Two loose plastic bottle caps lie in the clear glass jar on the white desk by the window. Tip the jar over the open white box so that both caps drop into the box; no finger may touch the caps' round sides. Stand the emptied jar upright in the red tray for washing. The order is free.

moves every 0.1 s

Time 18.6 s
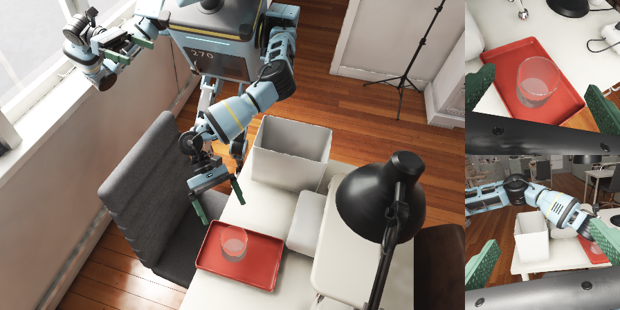C550 R430624455591511460462484409110e366685512 L492690359543555429414500449110e530636438

L500499500
hold
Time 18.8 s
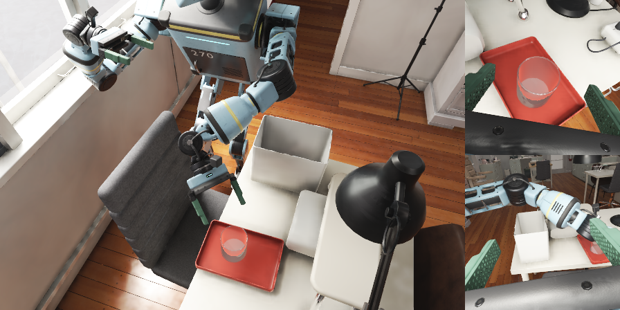C550 R430624455591511460462485409110e366685512 L492689359543556429414500448110e530636438

hold
hold
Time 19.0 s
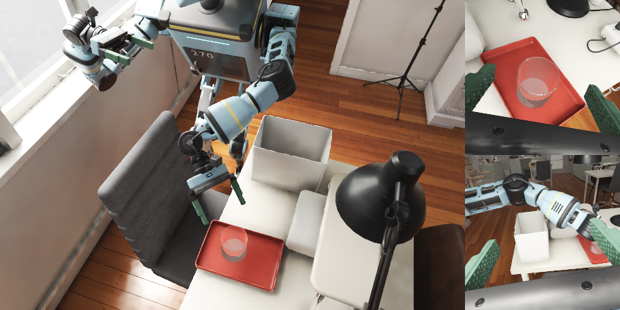C550 R430624455591511460462484409110e366685512 L492689359543556429414500448110e530636438

hold
hold
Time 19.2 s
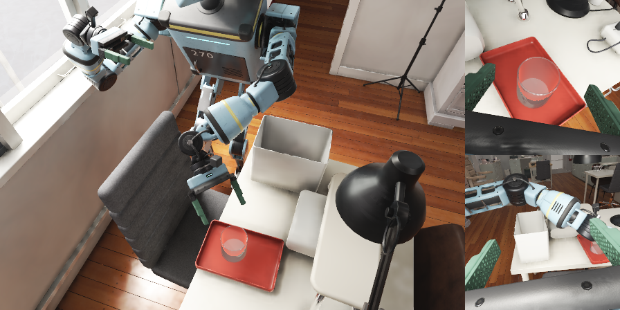C550 R430624455591511460462484409110e366685512 L492689359543556429414500448110e530636438

hold
hold
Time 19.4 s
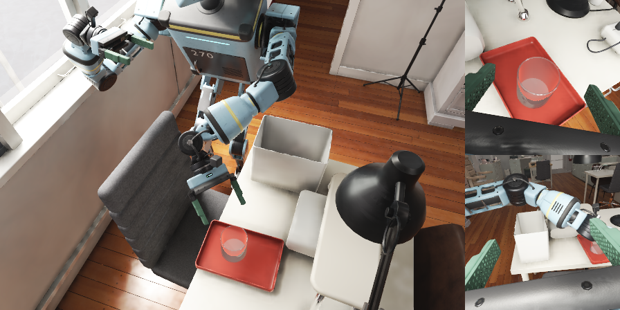C550 R430624455591511460462484409110e366685512 L492689359543555429414500448110e530636438

done
